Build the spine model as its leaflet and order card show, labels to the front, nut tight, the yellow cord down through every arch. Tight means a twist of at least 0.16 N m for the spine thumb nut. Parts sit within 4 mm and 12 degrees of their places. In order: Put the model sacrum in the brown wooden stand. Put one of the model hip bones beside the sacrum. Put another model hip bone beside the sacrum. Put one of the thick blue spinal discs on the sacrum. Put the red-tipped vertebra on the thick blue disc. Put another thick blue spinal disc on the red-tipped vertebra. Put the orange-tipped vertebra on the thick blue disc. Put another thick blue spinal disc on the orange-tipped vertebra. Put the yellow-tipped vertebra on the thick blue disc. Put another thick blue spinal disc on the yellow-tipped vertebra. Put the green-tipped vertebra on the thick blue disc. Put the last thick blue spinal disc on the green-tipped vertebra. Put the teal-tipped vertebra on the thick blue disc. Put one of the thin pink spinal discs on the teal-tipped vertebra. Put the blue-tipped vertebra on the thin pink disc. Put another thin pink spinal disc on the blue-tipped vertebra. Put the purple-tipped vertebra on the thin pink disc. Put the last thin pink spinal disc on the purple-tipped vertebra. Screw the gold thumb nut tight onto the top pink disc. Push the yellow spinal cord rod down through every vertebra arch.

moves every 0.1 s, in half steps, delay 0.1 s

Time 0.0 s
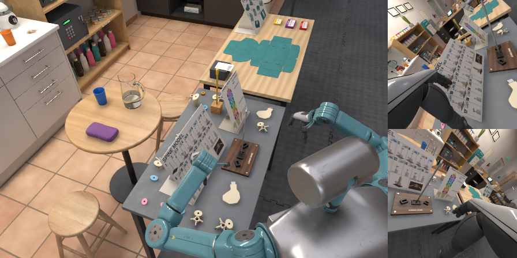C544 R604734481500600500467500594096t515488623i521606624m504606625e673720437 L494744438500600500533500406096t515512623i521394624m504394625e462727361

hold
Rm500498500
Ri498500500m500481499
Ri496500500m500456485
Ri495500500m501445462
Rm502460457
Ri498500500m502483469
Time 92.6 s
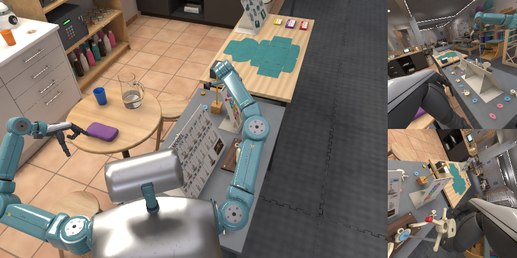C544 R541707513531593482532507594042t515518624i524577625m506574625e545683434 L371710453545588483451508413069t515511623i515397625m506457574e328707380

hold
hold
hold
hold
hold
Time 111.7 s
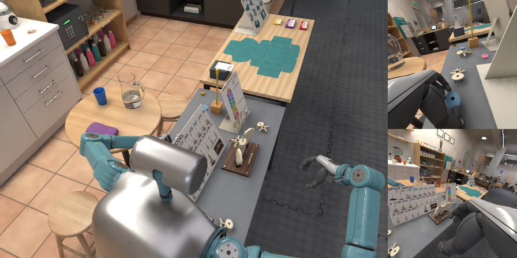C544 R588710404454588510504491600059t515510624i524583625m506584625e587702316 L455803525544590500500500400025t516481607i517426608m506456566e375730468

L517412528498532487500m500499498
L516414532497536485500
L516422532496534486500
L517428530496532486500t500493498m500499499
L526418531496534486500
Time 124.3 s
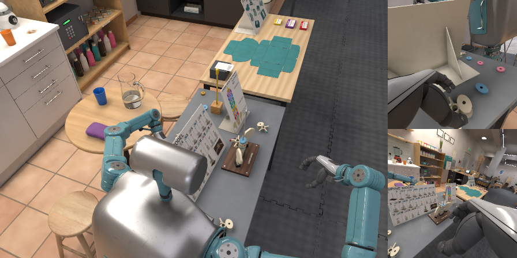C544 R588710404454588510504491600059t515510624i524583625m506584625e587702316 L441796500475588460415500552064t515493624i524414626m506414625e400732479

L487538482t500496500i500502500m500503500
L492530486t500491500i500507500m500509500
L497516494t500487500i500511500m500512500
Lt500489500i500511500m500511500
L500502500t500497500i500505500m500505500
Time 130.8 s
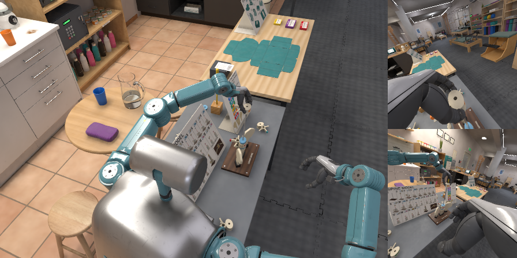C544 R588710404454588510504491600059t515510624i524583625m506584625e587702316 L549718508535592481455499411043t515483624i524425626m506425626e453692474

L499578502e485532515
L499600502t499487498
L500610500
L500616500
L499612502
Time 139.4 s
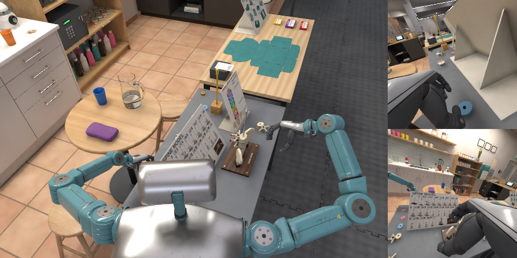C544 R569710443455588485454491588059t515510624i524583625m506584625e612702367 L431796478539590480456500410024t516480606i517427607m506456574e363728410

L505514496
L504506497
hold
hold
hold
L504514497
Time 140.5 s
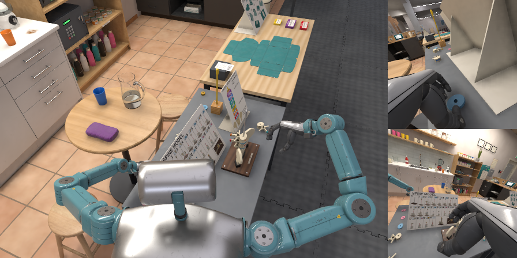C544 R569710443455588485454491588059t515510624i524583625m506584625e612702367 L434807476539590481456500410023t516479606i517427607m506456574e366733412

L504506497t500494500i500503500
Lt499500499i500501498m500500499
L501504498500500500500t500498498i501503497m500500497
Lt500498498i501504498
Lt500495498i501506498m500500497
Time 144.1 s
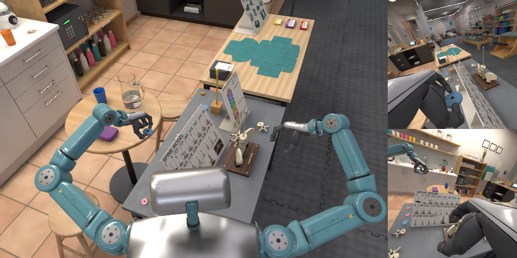C544 R575710440457588481446491584059t515510624i524583625m506584625e626702368 L444712461542590487469500405017t517475606i517431607m506455563e375697389

B473446539
B474449537
B476455534
B480463528
B486473521
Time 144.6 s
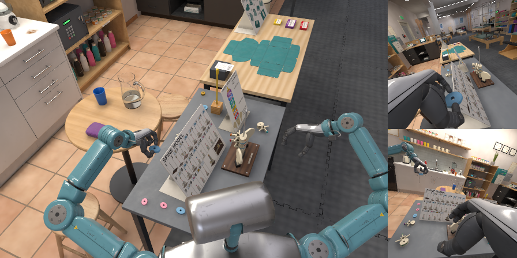C544 R585710437459588476436491576059t515510624i524583625m506584625e642702371 L452712440543590492482501402017t517475606i517431607m506455563e391697363

B492484512
B497494505
B501498502
B502495503
B502490506
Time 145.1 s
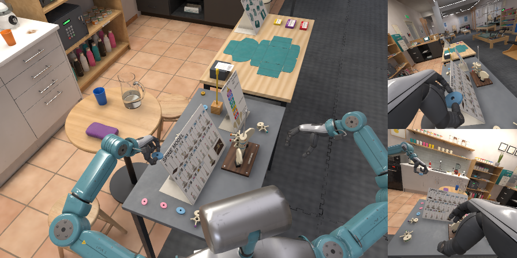C544 R587710436460588474432491573059t515510624i524583625m506584625e648702374 L454712433543590494486501401017t517475606i517431607m506455563e397697353

B502485509
B503481511
B504477514
B505474516
B506471518
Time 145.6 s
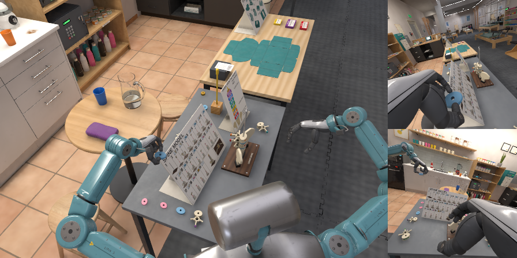C544 R590710441462588472430491571059t515510624i524583625m506584625e654702381 L458712434544590496490500401017t517475606i517431607m506455563e404697352

B507467521
B508464523
B508460525
B509457526
B510454528
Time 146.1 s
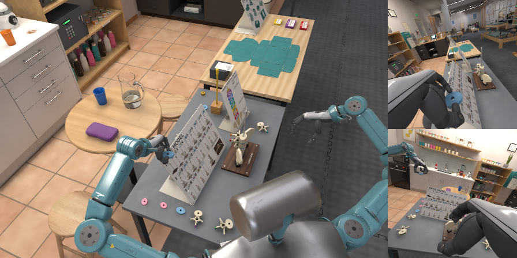C544 R597710453464588469424491565059t515510624i524583625m506584625e665702398 L465712434544590500498500400017t517475606i517431607m506455563e418697348

B510452531
B511449533
B512446534
B513443535
B513441537
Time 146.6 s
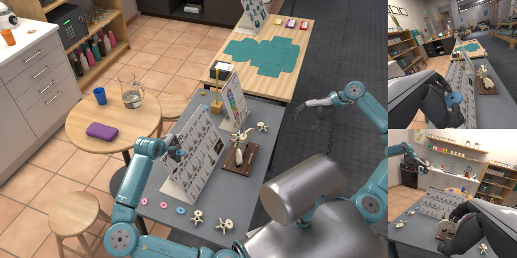C544 R606710473468588465416491554059t515510624i524583625m506584625e682702431 L478712437543590506512501401017t517475606i517431607m506455563e445697345

B513439539
B514437540
Lt501494498 B515435540
B515433541
B515432543
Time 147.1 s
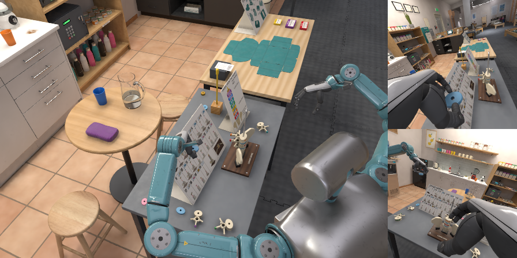C544 R612710495474588461409491542059t515510624i524583625m506584625e692702460 L490712441542590511525501403017t517475606i517431607m506455563e468697345

B516431544
B516430544
B516429544
B517428545
B517428545
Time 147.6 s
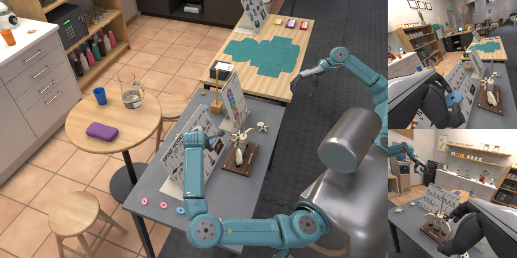C544 R615710522481588457404491526059t515510624i524583625m506584625e700702502 L504712449540590518541501409017t518475606i517431607m506455563e498697351

B517428545
B516428545
B516429546
B516429545
B516429544
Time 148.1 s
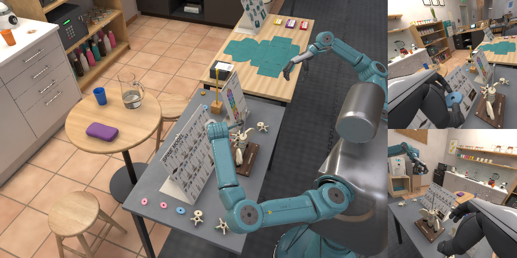C544 R613710551488588454401491508059t515510624i524583625m506584625e700702546 L517712459536590525557501418017t518475606i517431607m506455563e529697361

B516430544
B516431543
B516433542
B515434542
B514436541
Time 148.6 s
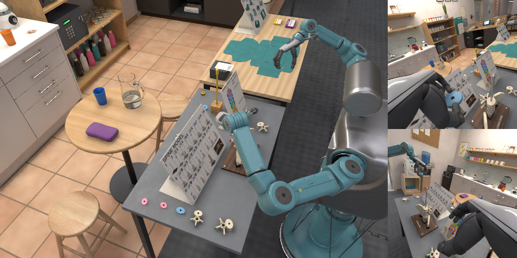C544 R607710578496588453401491491059t515510624i524583625m506584625e693702588 L528712471531590531570501428017t518475606i517431607m506455563e555697377

B514438539
B514440537
B513442536
B512444535
B511446534
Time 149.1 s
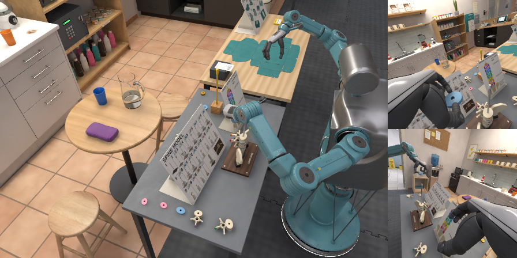C544 R597710601504588453403491477059t515510624i524583625m506584625e681702623 L535712483526590535580500440017t518475606i517431607m506455563e577697394

B511449532
B510453530
B510456528
B509458526
B508461524
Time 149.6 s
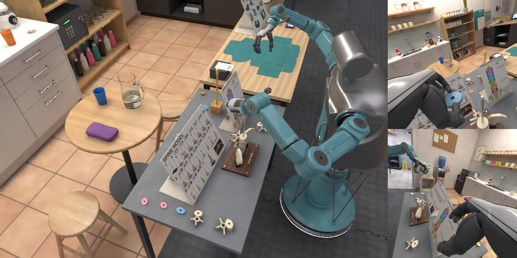C544 R587710617509588454407491465059t515510624i524583625m506584625e668702650 L540712493522590538586500450017t518475606i517431607m506455563e592697410

B507465522
B506469520
B506473517
B505476515
B504479513
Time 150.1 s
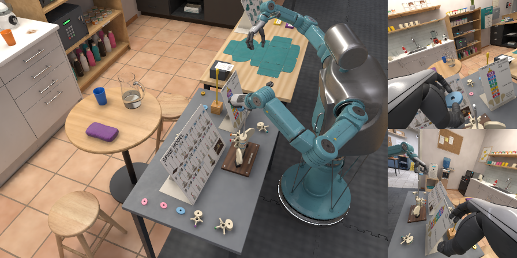C544 R579710628513588454410491457059t515510624i524583625m506584625e657702667 L542712500518590540590500457017t518475606i517431607m506455563e601697422

B503483510
B502487508
B502491506
B501495503
hold
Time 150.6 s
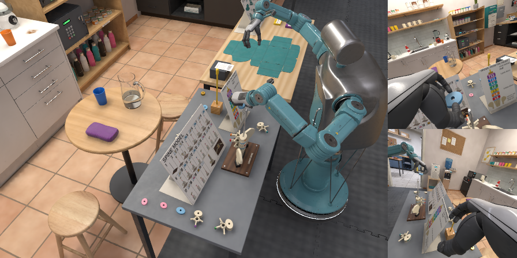C544 R575710633515588455412491454059t515510624i524583625m506584625e652702675 L543712504517590540592500460017t518475606i517431607m506455563e605697428

hold
hold
hold
hold
hold
L510510506
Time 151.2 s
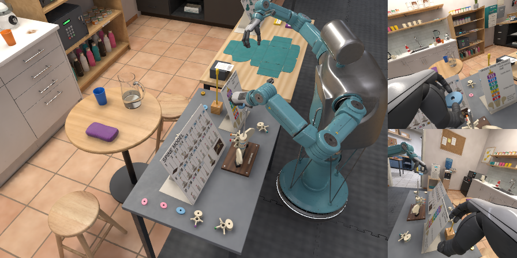C544 R575710633515588455412491454059t515510624i524583625m506584625e652702675 L543712504517590540592500461017t518475606i517431607m506455563e605697428

L521520512
L530526517
L531528518
L524522514
L512510507
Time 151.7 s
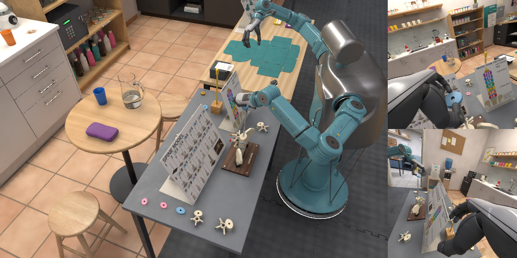C544 R575710633515588455412491454059t515510624i524583625m506584625e652702676 L549717507517590540592500461017t518475606i517431607m506455563e607699426

hold
hold
L500500500
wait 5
L500502500
L500502500498502499500
L498504499
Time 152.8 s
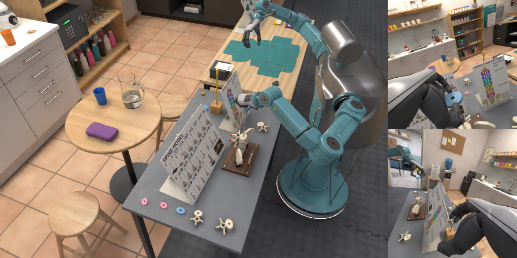C544 R575710633515588455412491454059t515510624i524583625m506584625e652702676 L550718508517590540592500460017t518475606i517431607m506455563e608700425

L498508499
L500510500
L500510500
L500510500
L500512500
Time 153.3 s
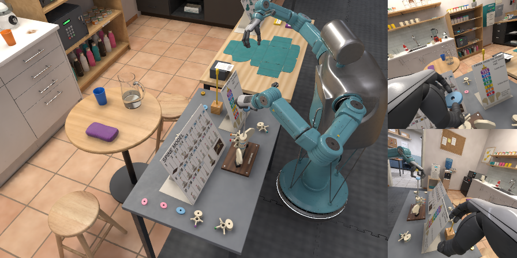C544 R575710633515588455412491454059t515510624i524583625m506584625e652702676 L550720508518590539592500460017t518475606i517431607m506455563e608700425

L500512500
L500510500
L500508500
hold
hold
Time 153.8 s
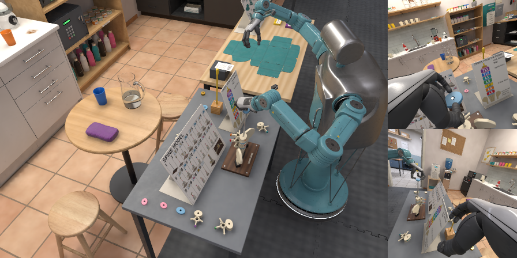C544 R575710633515588455412491454059t515510624i524583625m506584625e652702676 L550723508518590539592500460017t518475606i517431607m506455563e608701425

hold
L500514500
L500534500
L500566500
L499592502
L500612500e510532490
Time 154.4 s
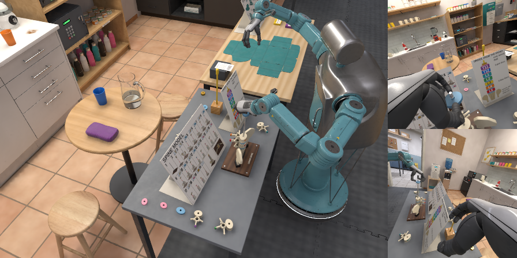C544 R575710633515588455412491454059t515510624i524583625m506584625e652702676 L550730508518590539592500460017t518475606i517431607m506455563e609704424

L500618500502500501500e508532493
L500610500e504532497
L500596500e499528502
L500572500500500500500
L500548500t500496498i501504499
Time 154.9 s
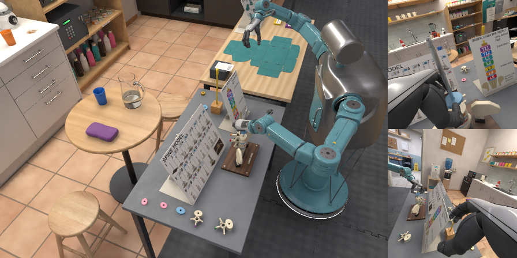C544 R575710633515588455412491454059t515510624i524583625m506584625e652702676 L550759508518590540591500460017t518475606i517432607m506455563e610713423

L500526500t500499500i500501500
L500514500t500501500i500499500
Lt500502500
Lt500503500i500497500
Lt500503500
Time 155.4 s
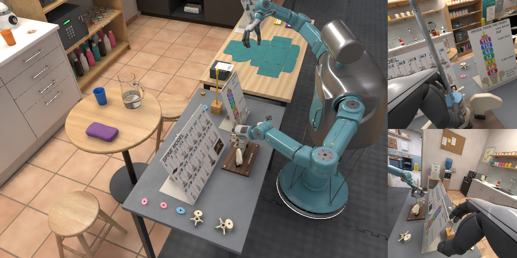C544 R575710633515588455412491454059t515510624i524583625m506584625e652702676 L550766508517590540591500460019t518476606i517431607m506455563e610715423

Li499497500m500501502
R500502500 L500498500t499501500m500501506
R495510502 L498486495m500502507
R488524505 L495470488m500501507
R478546511503502499500 L491444475500502500500m500500505
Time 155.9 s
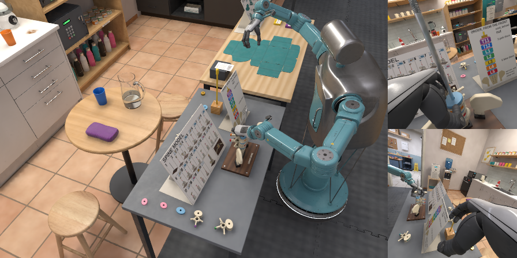C544 R575710633515588455412491454059t515510624i524583625m506584625e652702676 L550765508518590540591500460022t517479606i517427608m506457568e610715423

R467564514504504500500 L493422464502506501500m500499504
R456584517505506498500 L501402453503514502500
R448598515505506498500 L511390444503520502500
R445604513505506498500 L515384440505522503500
R446604511504506500500e469520490 L517384441505524503500
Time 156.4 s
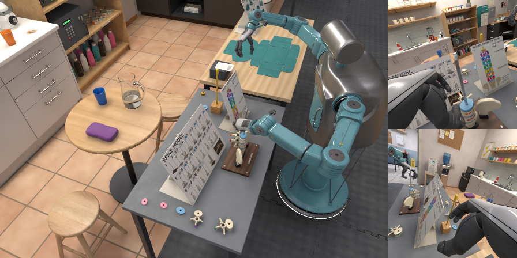C544 R565729637514589458410494457059t515510624i524583625m506584625e647707675 L550744497520590540588502452022t517479606i517427608m506456574e616710419

R451594509504504500500 L516390443505524503500
R457580508504504500500 L516398447505522503500
R467564507504504500500 L513416457503518502500e499476502
R475548504 L509436468503514499500
R485530503 L505458480503510499500
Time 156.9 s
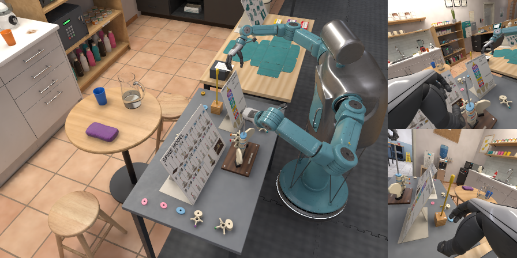C544 R552753639514591460408496460059t515510624i524583625m506584625e638713671 L555714482525588540576508435022t517479606i517427608m506456574e618703418

R490516501 L502478488
R496508500 L501488494500502500500
R498504499 L502494497
R498502499501502498500
hold
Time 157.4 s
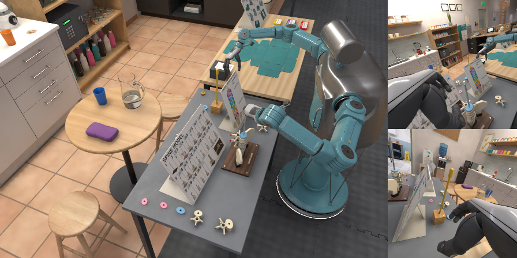C544 R550757639513591461408496460059t515510624i524583625m506584625e636714670 L555709480526588540573509433022t517479606i517427608m506456574e618702418

R500498500500500500500
hold
hold
B501500501
B508502507
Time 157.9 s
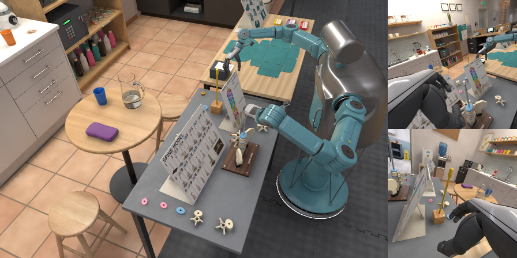C544 R550757639513591461408497461059t515510624i524583625m506584625e636714670 L555709480526588540573508433022t517479606i517427608m506456574e618702418

B521504519
B536507532
B547510542
B553512548
B554512549
